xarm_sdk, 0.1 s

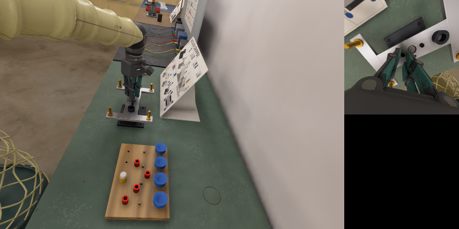R 756 75 957, -1 0 -100, -76 -65 1, 16. Camera 762 -584 1390, 21 75 -62, 98 -13 17
arm.set_servo_cartesian([755.8, 74.9, 957.5, 179.5, 0.2, -49.3])
arm.set_gripper_position(120)

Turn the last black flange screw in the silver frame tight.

arm.set_servo_cartesian([752.0, 69.8, 957.3, 179.2, 0.5, -21.8])
